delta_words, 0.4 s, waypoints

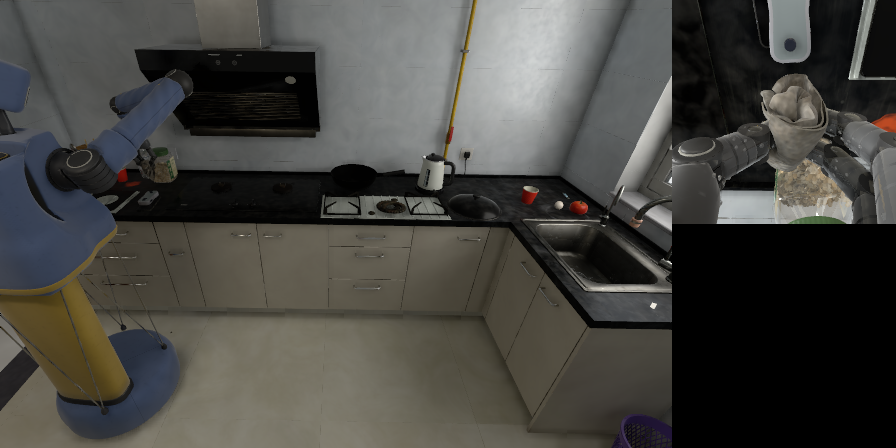R -1089 735 1836, 2 98 20, -100 0 8, 16, tips 0 -10 176, 15 31 177, -15 25 178. Base. Camera 1754, 1 53 85, 100 -1 0

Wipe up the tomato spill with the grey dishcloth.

R right 1 tipaway 0 close 15t500506497i500497499m500492497 B500610493
